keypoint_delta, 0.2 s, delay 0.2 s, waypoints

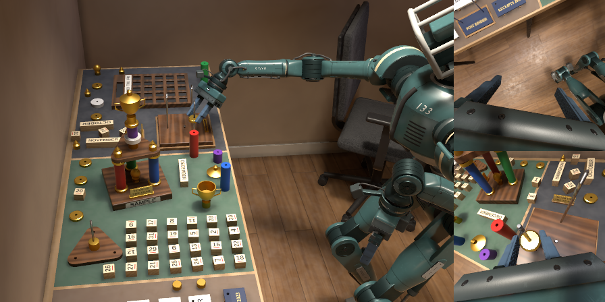R -71 1094 1646, -55 71 -43, -62 0 79, 41. L 375 926 897, -12 99 7, 49 0 87, 110. Base. Camera 1202, 2 60 80, 100 -4 0

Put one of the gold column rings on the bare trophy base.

R500556500494499508506499492 L500500500500501501500501501
